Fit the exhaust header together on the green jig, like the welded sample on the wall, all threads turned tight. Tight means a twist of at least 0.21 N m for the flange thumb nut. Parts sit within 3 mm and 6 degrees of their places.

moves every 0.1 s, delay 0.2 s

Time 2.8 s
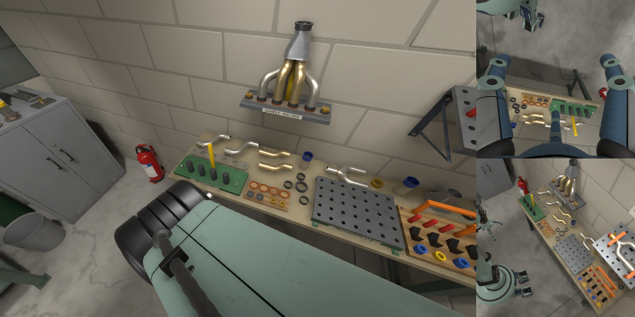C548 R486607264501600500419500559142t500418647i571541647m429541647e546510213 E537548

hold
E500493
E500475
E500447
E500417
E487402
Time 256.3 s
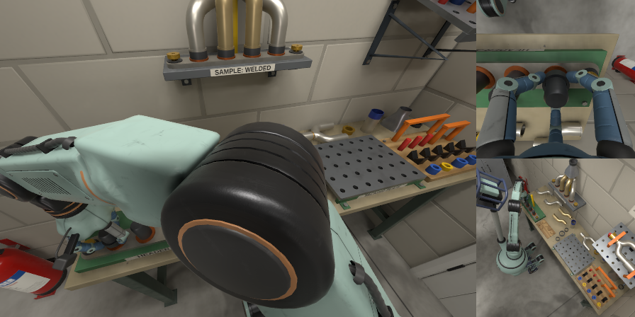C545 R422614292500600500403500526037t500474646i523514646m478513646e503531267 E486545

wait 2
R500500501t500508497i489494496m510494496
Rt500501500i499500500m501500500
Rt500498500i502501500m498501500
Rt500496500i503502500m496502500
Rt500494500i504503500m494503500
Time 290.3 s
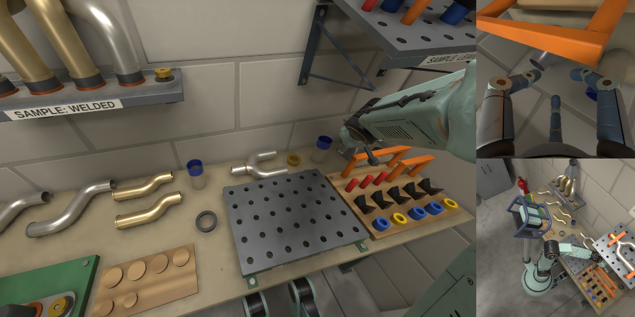C545 R604594369545565561412520543053t500465646i530517646m470517646e549513258 E486545

R553495511498505497500
R553498513496501494500
R551502515493497491500
R549508520490492488500
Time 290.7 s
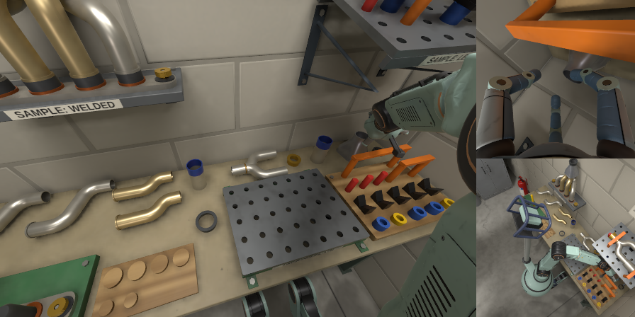C545 R627592374552565556416526548053t500465646i530517646m470517646e555516270 E486545

R543513524489488486500
R533516523488486488500
R525517519488487492500
R517517514488489497500
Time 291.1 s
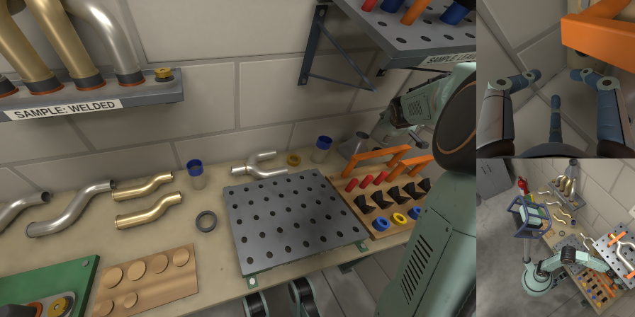C545 R645597384554565554416547528053t500465646i530517646m470517646e566524283 E486545

R511518510487491503500
R506517506488494508500
R502516502488498512500
R500514499489501515500
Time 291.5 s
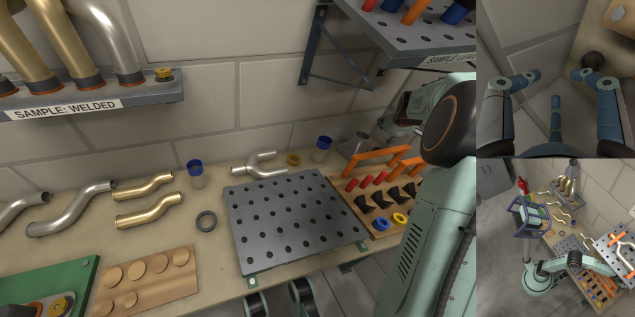C545 R650605388545576547412547508053t500465646i530517646m470517646e574532291 E486545

R499513497490502515500
R498512495489503515500
R497512495489505515500
R498512495490505515500
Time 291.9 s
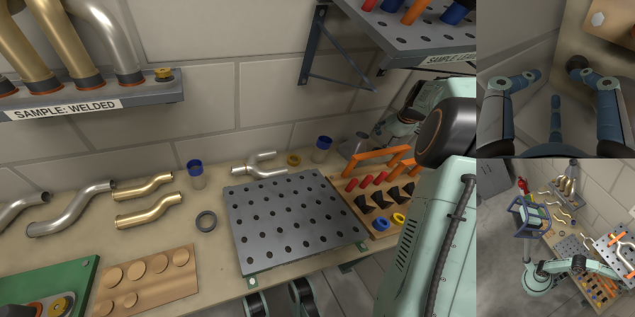C545 R650611387527591532404527505053t500465646i530517646m470517646e582540297 E486545

R498510494490505513500
R498507495492504510500
R498505497495503506500
R499503498498501503500
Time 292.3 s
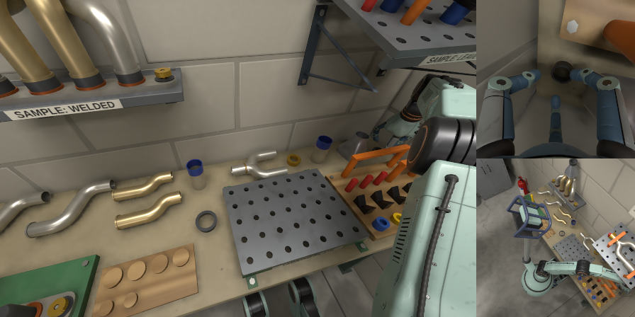C545 R648616384511598517401510509053t500465646i530517646m470517646e591551302 E486545

hold
hold
hold
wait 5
R500500501
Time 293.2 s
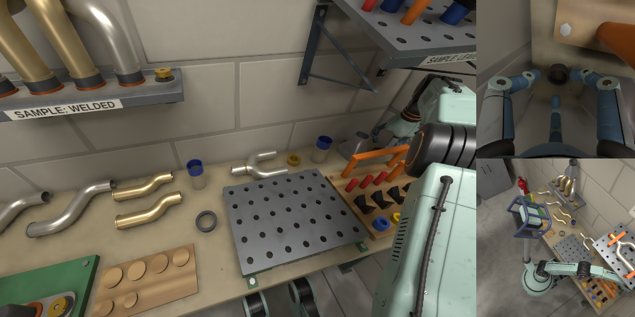C545 R648616383509598515401507510053t500465646i530517646m470517646e592553303 E486545

hold
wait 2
R499507501
R498514502
R498517502
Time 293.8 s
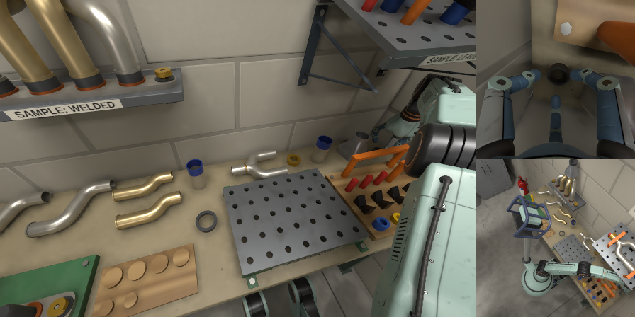C545 R648617384509598515401507510053t500465646i530517646m470517646e592553303 E486545

R499515501
R500509500
hold
R501505501i502501502
